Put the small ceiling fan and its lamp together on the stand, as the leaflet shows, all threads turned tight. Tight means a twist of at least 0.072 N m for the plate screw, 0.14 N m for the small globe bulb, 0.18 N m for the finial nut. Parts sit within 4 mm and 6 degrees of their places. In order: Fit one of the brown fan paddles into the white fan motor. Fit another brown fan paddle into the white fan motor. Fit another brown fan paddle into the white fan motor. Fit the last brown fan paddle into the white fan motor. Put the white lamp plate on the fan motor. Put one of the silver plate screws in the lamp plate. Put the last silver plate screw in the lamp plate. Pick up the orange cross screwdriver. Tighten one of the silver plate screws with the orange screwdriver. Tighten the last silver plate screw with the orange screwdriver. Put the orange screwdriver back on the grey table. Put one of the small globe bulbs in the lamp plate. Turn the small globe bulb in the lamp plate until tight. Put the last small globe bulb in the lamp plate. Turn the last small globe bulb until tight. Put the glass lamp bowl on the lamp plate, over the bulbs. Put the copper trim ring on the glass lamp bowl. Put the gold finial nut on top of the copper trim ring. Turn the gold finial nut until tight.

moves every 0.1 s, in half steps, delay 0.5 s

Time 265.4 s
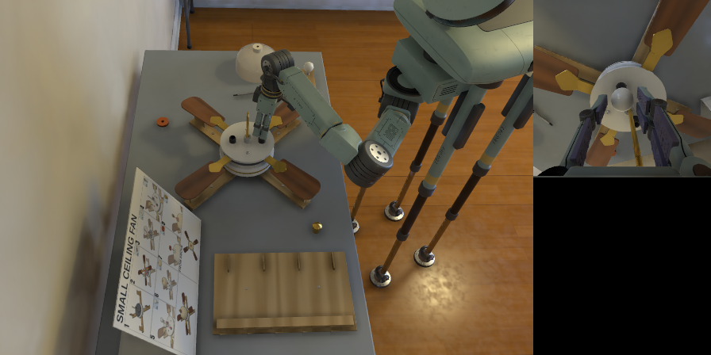C552 R508776511489599499469496405046e573738446

R537498593517438519500e492466521
R538506601522436519500e473484525
R539510603525434517500e446504529
R539512603531436510500e429516537
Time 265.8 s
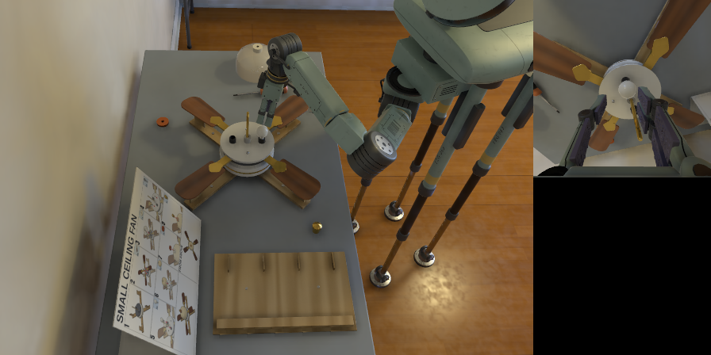C552 R511764515485599499478496402051e574731448

R538516605534436508500e424514548
R539520603535434501500e426504557
R541522604535434497500e422504569
R542524607533434492500e417506584
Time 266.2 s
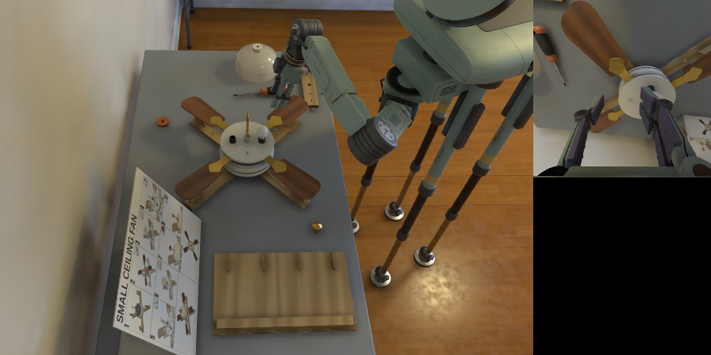C552 R519763534472596501520507402056e572723453

R542528607531434486500e419510594
R541532604528434483500e423516605
R539536603523434480500e433510610
R539538603518434477500e441514622
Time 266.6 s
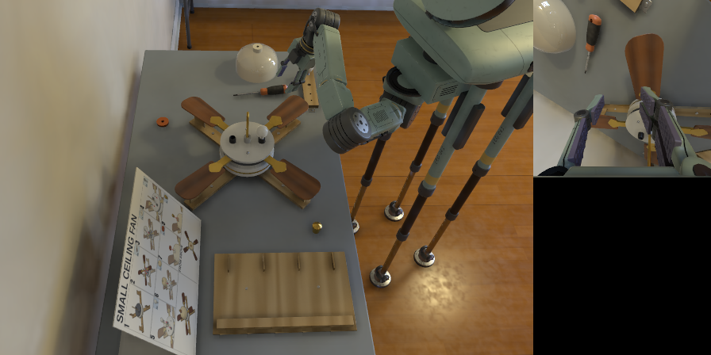C552 R528766559464593507566531431056e552725467

R543542605513432477500e453508629
R542546602506430478500e465508632
R540550601501430480500e471522639
R534548590499438484500e483526623
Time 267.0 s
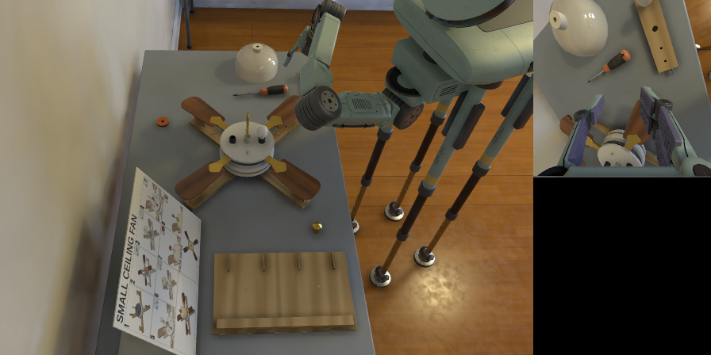C552 R536772578468594511590534471056e539726484

R530542577497448488500
R521530552497462492500
R513520533498476495500
R506510516499488497500
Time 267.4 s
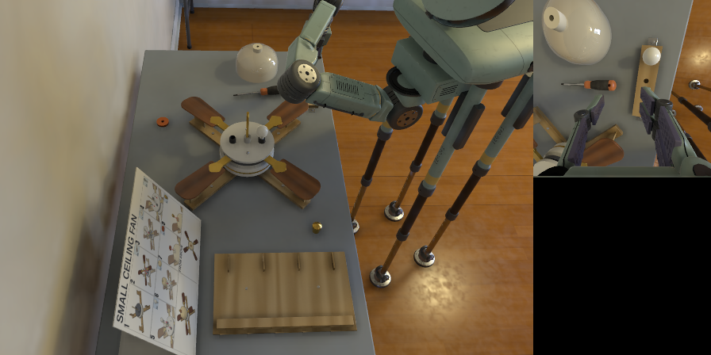C552 R546782603481598504595517527056e528729519

hold
hold
hold
hold
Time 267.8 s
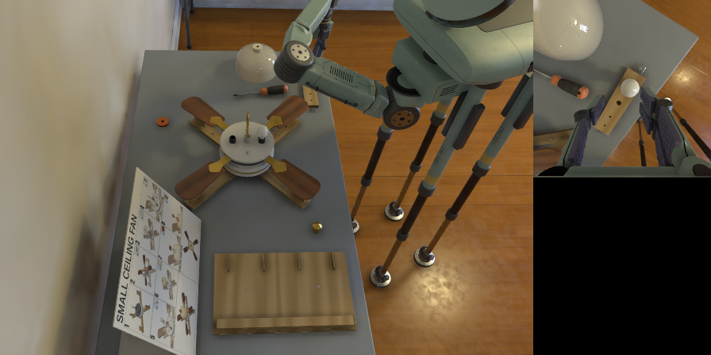C552 R551789617488599496583512555056e528731534

R498504499
R498510499
R499518497
R501524498501500498500
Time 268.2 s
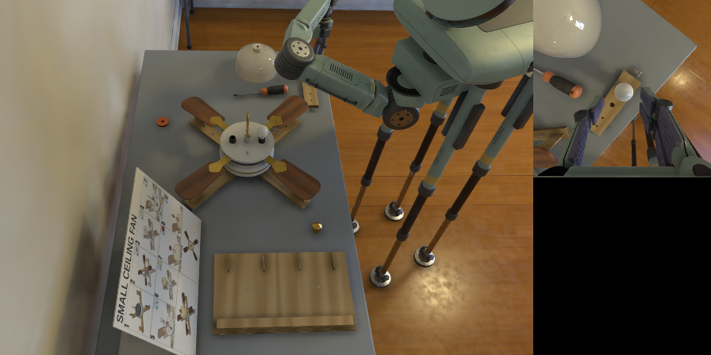C552 R552791619490599495580511559056e528731537

R501530498
R498534499
R498532499
R500526500
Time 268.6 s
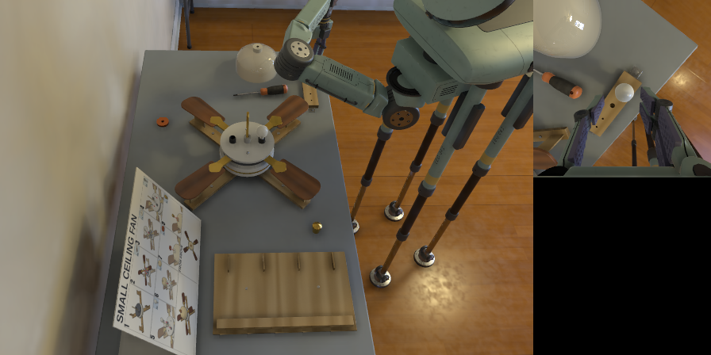C552 R552792619490599495580511559056e528732537

R500516500
R500510500
hold
R500502500
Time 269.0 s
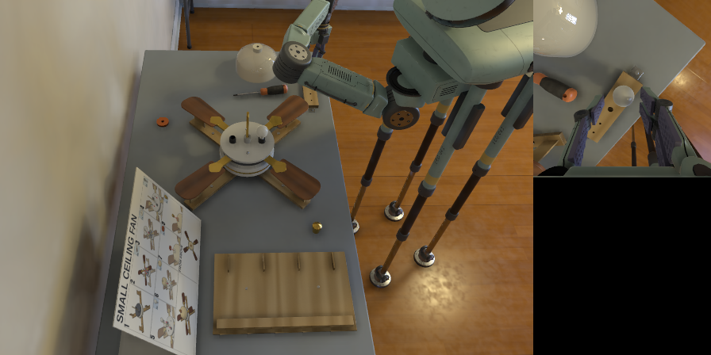C552 R552798618490599496580510559056e527734536

R500500500500500500478
hold
hold
hold
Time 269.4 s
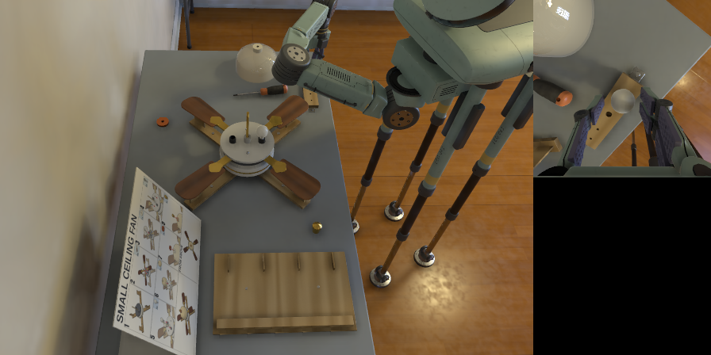C552 R552802618490599496580510559056e526736536

hold
hold
hold
R500496500
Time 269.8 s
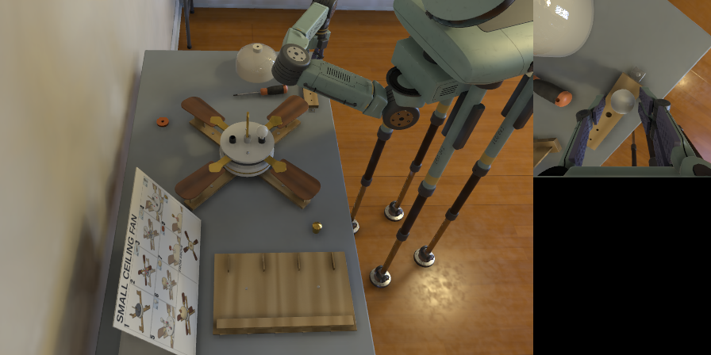C552 R552802618490599496580510559049e526736536

R500490500
R500476500
R500464500
R500458500
R500456500
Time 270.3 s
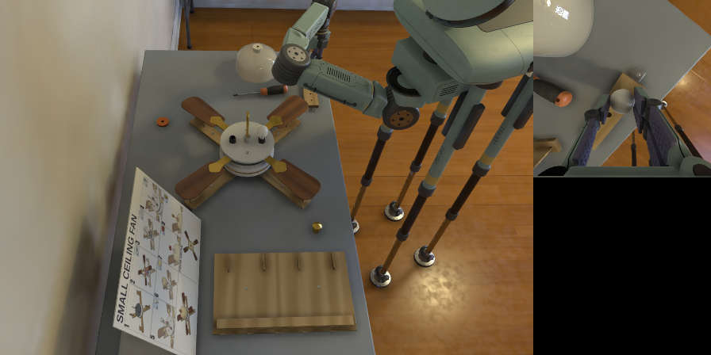C552 R552802618490599496580510559036e526736536

R500464500
R500476500
hold
R500498500
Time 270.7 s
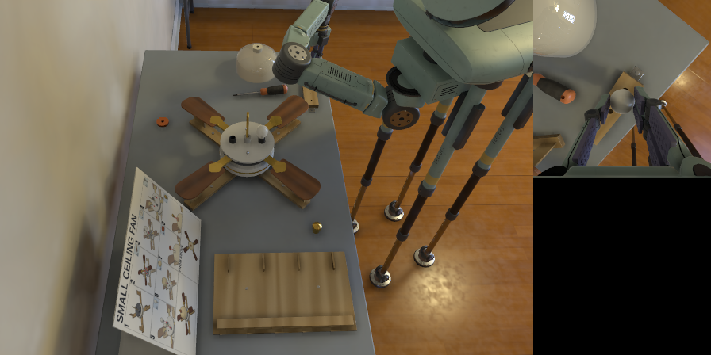C552 R552798618490599496580510559036e527734536

hold
hold
R493496492504494502500
R485492480509484504500
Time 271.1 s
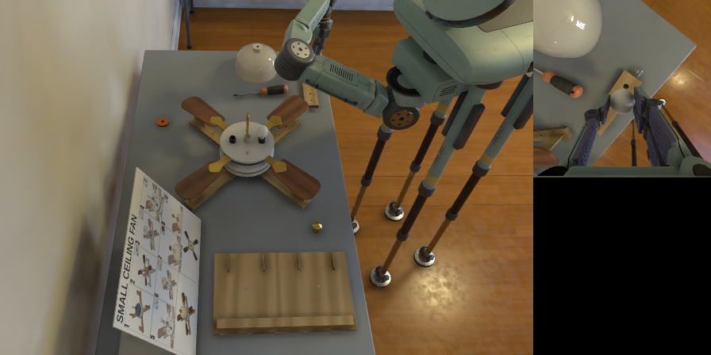C552 R552790618490599496580510559036e528731536

R472484462515470505500
R457476446521456508500e501492407
R445472431525446508500e500512389
R436468420527436509500e503528379
R433468419528432507500e516520379
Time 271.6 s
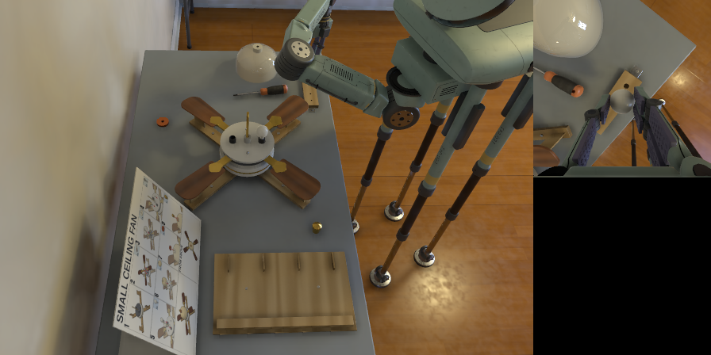C552 R551789618490599496579510561036e528730535

R430466415528430507500e531506380
R429468412524430505500e539502388
R431472413521432503500
R430476411520430501500
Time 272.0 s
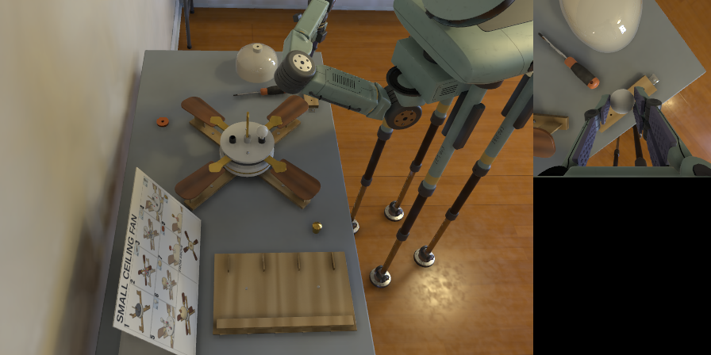C552 R543785607484598507557503582036e528730516

R432478407519428498500
R432480407517428493500
R430482406514428489500e540502444
R433486410513430486500e531506459
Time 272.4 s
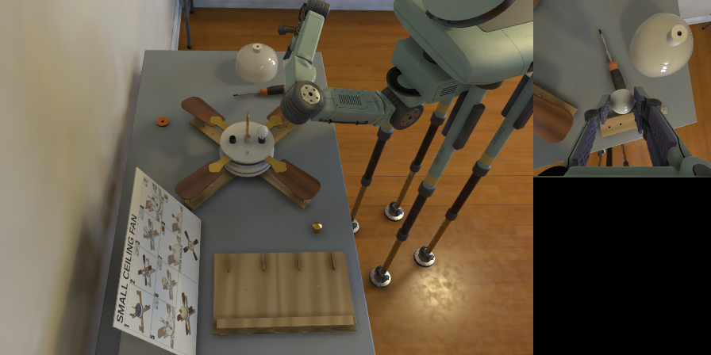C552 R528778589474595516510486598036e533733490

R433490410510430485500
R433492408507428481500
R439494410507430477500
R442498408506430474500e516486490
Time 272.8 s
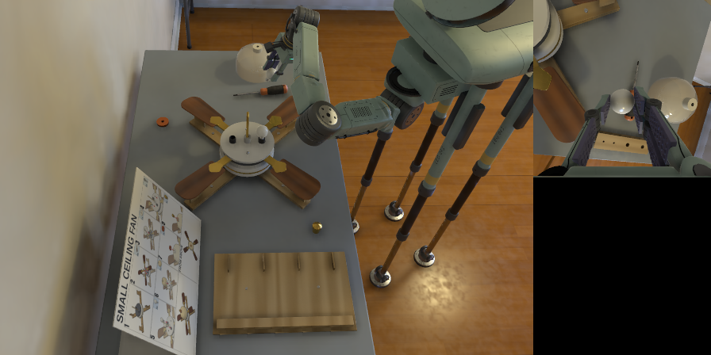C552 R512772567468594513454472584036e545733470

R450502407504432473500e513482495
R458506399502432472500
R467508398502436472500
R475510404500442473500
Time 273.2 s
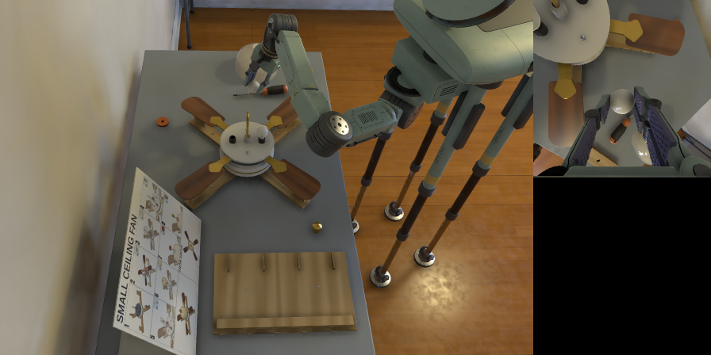C552 R499770550474596506419474553036e549733466

R483508416498450477500
R489506439499464484500
R495504460498478490500
R498504481498490495500
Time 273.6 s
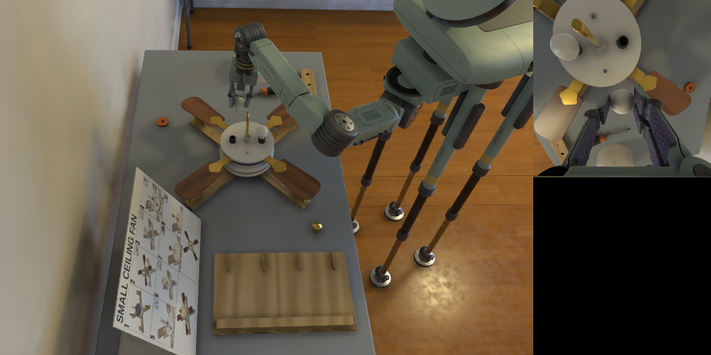C552 R488771530493600501400492504036e552731464

hold
hold
hold
hold
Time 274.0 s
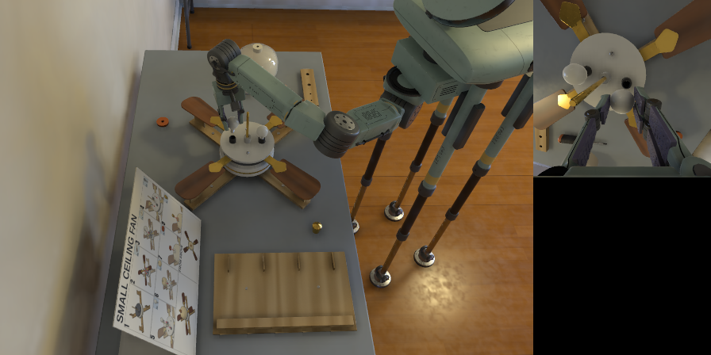C552 R484772512509600502406510468036e553731463

hold
R502504501
R502508501499500502500
R502510501
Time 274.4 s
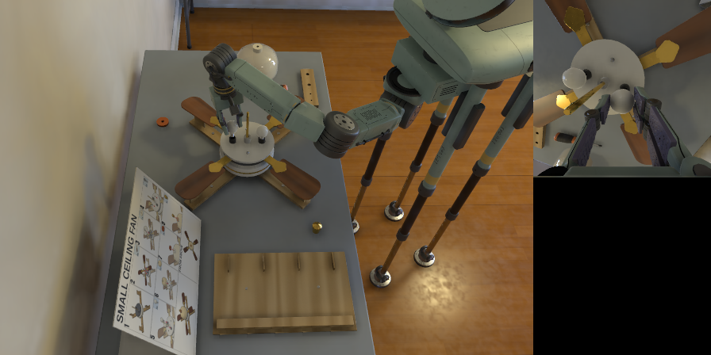C552 R484773509512599502408512463036e552731463

R502510501
R500510500
R500510500
R499510502
R500508500
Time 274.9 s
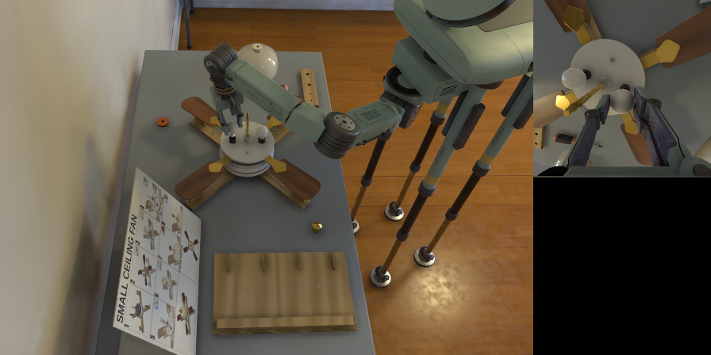C552 R484774510511599502408511463036e553731463

R500506500
R500504500
hold
R500500500
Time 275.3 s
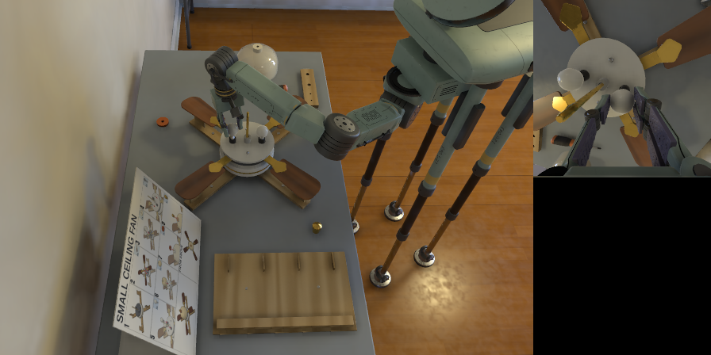C552 R484776510511599501408511463036e553732462

hold
hold
hold
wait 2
R500500500500506500500
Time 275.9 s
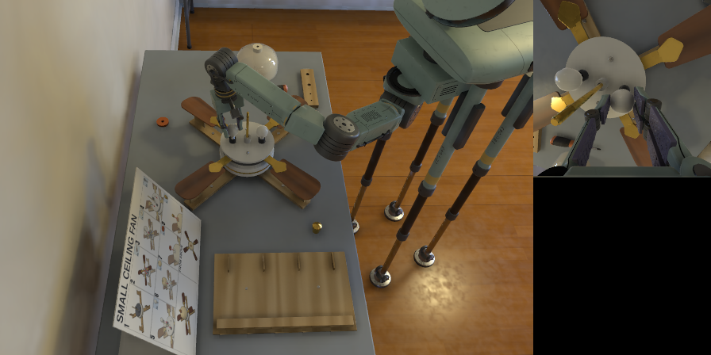C552 R484777510511599502408511463036e553733462

R500500500503530499500
R501502498504558500500
R501502498509586500500e496508500
R501502498511606501500e500500500
R501502498513618500500
R501502498513616500500e500500500
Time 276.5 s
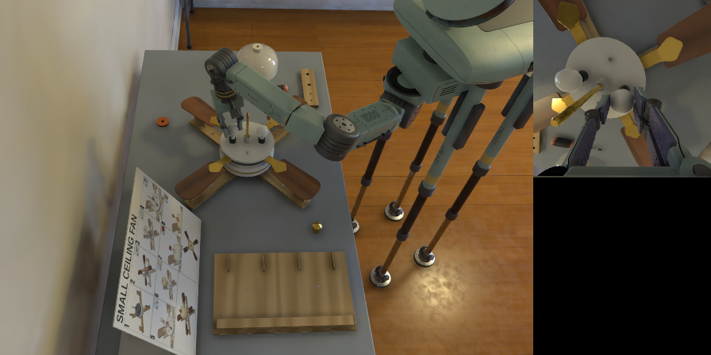C552 R484777510511599501405511472036e552733462

R500500500513618500500
R500500500513618502500e503496499
R501500498514616502500e506494496
R503500499515616501500
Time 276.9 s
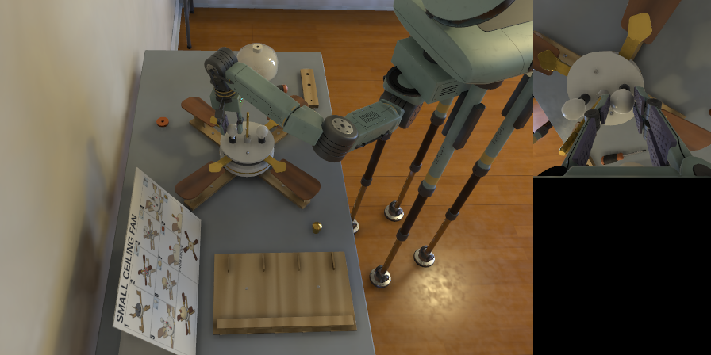C552 R484777510511599501406510533036e552734462

R503500499515620501500e504500497
R503498499515618501500
R501498498515616501500e501502498
R501498498513618500500e500498500
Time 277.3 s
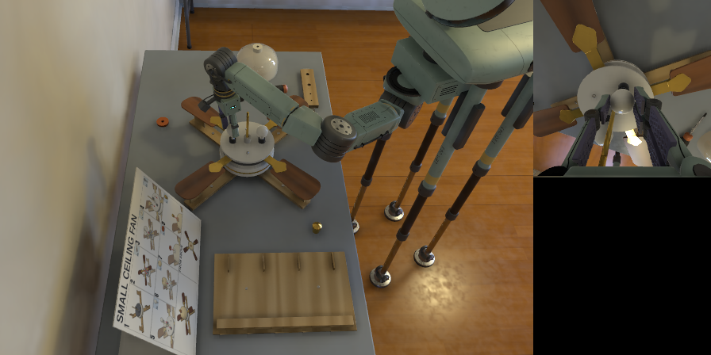C552 R484777510512599500464504593036e552734463

R500498500513616500500e497502501
R500498500513618500500e502494501
R500500500513618500500
R501500498513618500500e500500500
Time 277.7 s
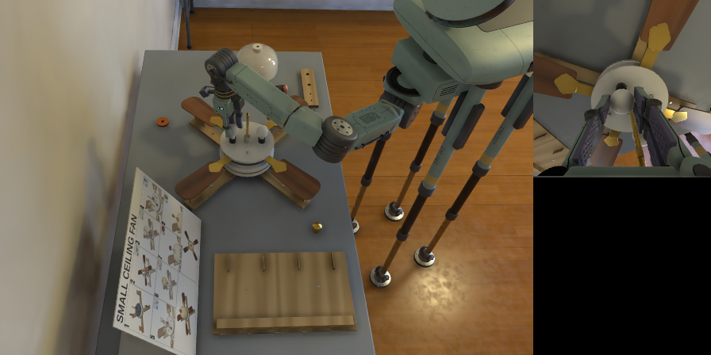C552 R484777510511599500548495588036e552735462

R501500498514616498500e500498500
R502500501513616500500
R502500501513620500500e500500500
R502500501513620500500
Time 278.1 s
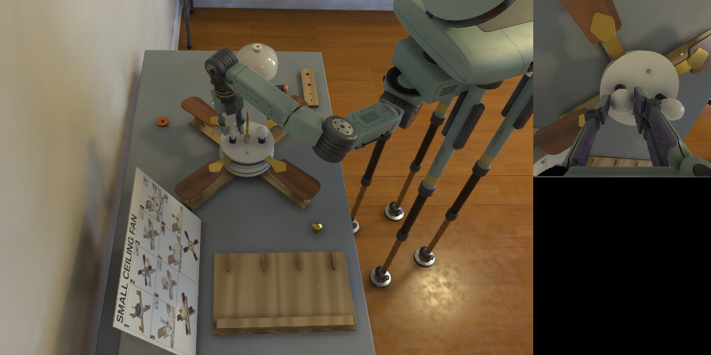C552 R484777510511599500597490520036e552734462

R503500499513616500500e504494500
R503498499515616501500e503494499
R503498499513600502500
R503498499509576500500
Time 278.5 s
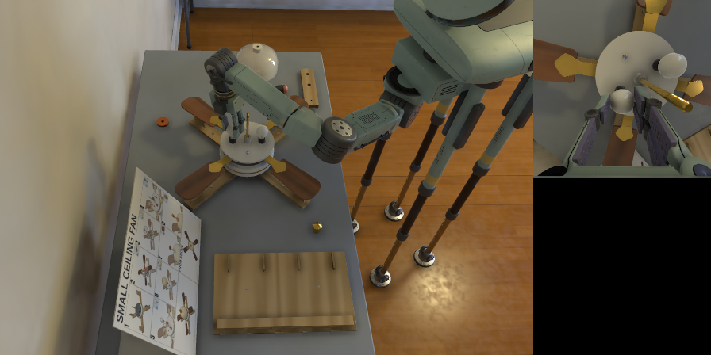C552 R484778510511599501578492438036e552735462

R501498498506544501500
hold
hold
hold
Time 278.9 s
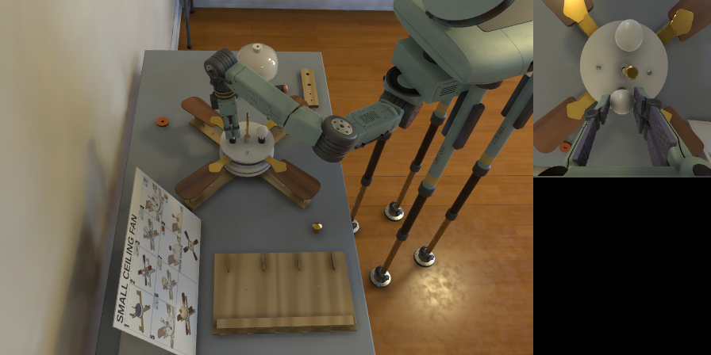C552 R484778510511599500506500400036e552734462

R501500498497486496509
R500500500496466494500
R500500500492430494500
R500500500487398498500
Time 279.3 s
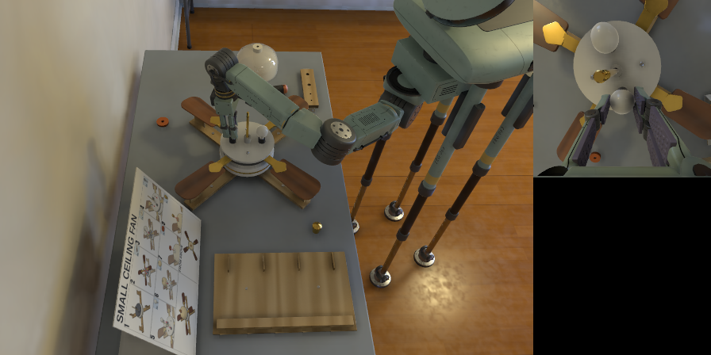C552 R484778510511599500479503402036e551736462

R500498500485386499500e511466505
R500498500485382499500
R500500500485380499500
R500502500483380498500
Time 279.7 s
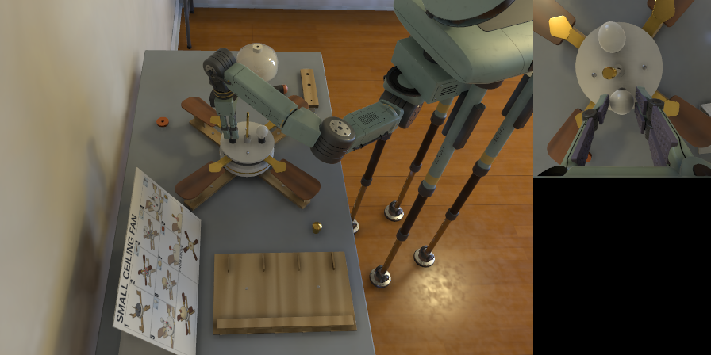C552 R484778510513599501496501400044e551736463

R500500500483380498500
R500498500484382501500e506482505
R500500500484382501500e503500499
R500500500485382499500e498504499
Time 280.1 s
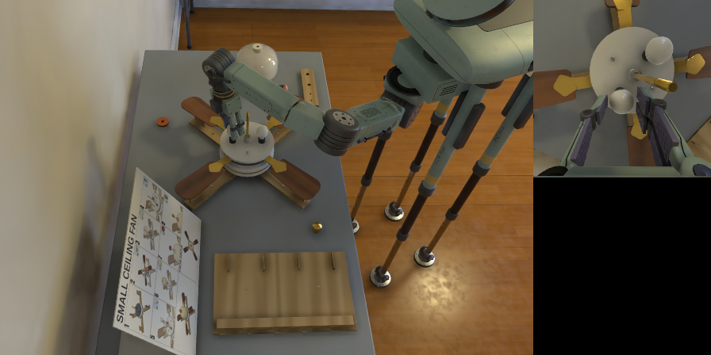C552 R484777510514599501570491430045e552730464

R500500500485380499500e498502499
R501500498483380498500e500500500
R501500498483380498500e500500500
R500500500485382499500e500498500
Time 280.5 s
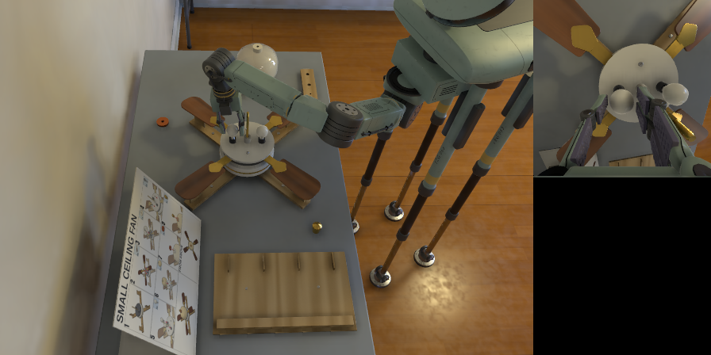C552 R484778510513599501599487510045e554724466

R499500502485384499500e500498500
R500500500483380498500e502498501
R500500500483382498500e498506499
R500500500483384498500e500500500
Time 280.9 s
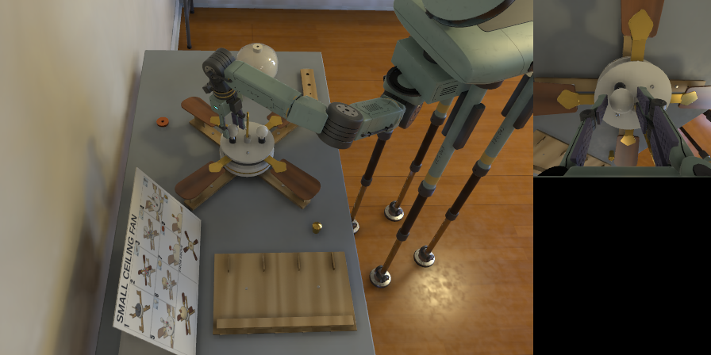C552 R484778510514599501554492583045e554725465

R500500500482380500500e501502498
R500500500482380500500e502496501
R500500500485382499500e501502498
R500498500487386500500e503498499
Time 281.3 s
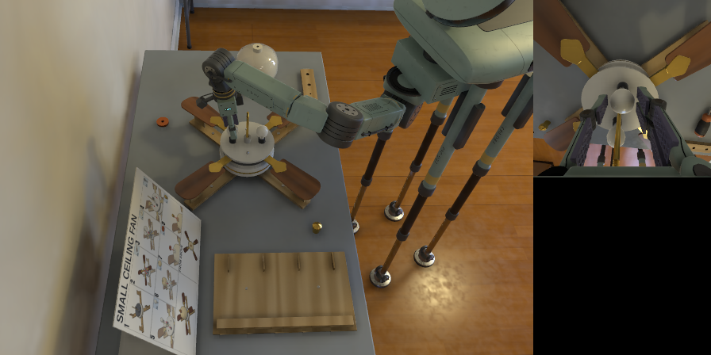C552 R484778510514599501472503596045e554724465

R500500500488400503500e505504494
R500500500489424504489e503506493
R500500500496470503500
R502500501502516501500
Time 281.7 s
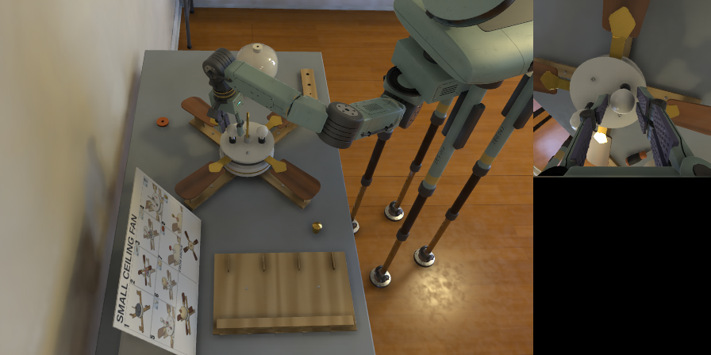C552 R484778510514599500409512540045e554724465

R500500500507564499500
R500500500512598499500
R502500501513614500500
R502500501513614502500
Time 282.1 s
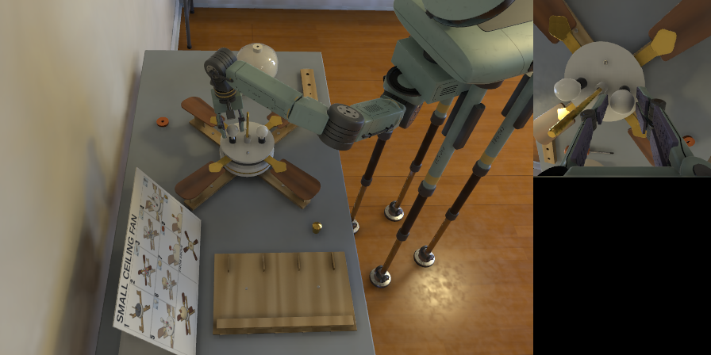C552 R484777510511599501403511477038e555725464

R502500501513616502500
R502500501515618501500
R502500501515616501500e499510497
R502500501513614500500
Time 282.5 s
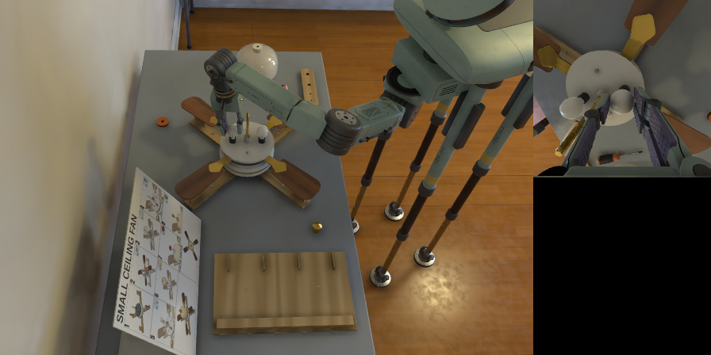C552 R484778510512599501405511528036e554728463

R502500501513616500500e503498499
R503500499515618501500e501498498
R503500499515614501500e504498497
R501500498513616500500e503498499
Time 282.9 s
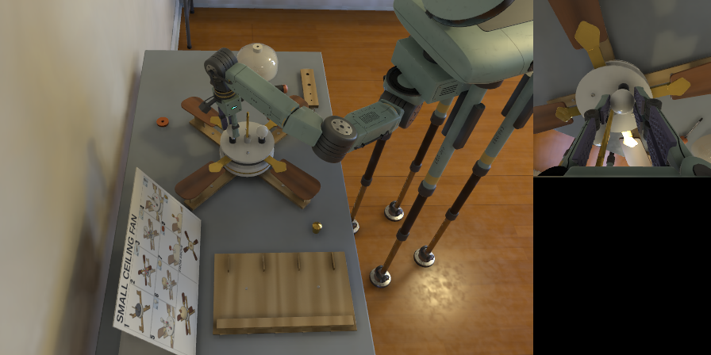C552 R484778510511599500458505591036e552734462

R500500500513614500500
R500500500514616498500e500498500
R500500500514616498500
R502500501513616500500e498504499
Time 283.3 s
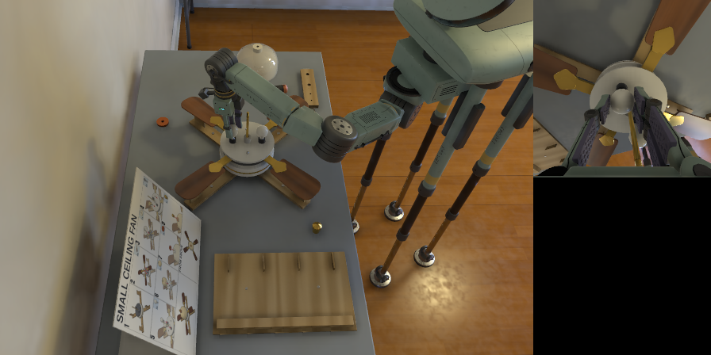C552 R484778510511599500550494586036e552734462

R500500500513618500500e502496501
R500500500513616500500
R500500500513616500500e502496501
R500500500513614500500
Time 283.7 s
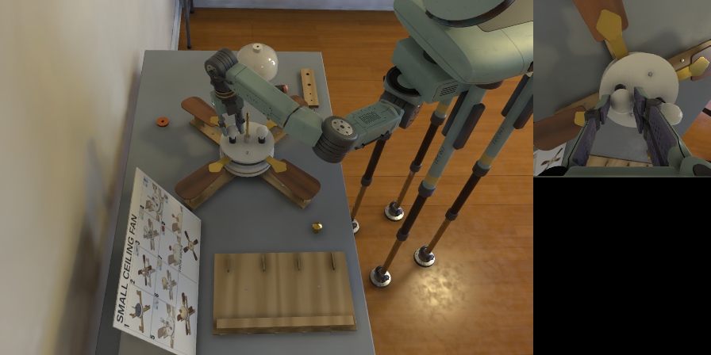C552 R484778510511599500597489520036e552734462

R500500500513614502500e502506496
R500500500513612500500e505494498
R500500500513596502500
R500498500511576501500
